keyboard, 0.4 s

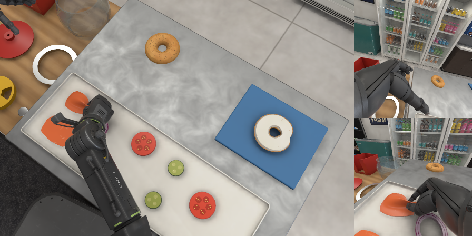R -255 861 359, -50 79 35, 58 0 82, 0, tips 12 31 104, 14 44 104, 5 37 53, -8 35 48, -18 34 43. L -366 647 501, 75 63 -21, -19 -10 -98, 81, tips 13 10 103, 18 -89 104, 3 -89 105, -11 -90 102, -24 -88 86. Base. Camera 1765, -1 94 35, 100 1 0

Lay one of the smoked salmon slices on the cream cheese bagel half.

R> d27 r61 s3 thumb -1 -2 1 index -1 1 1 ring 0 1 0 little 0 1 0
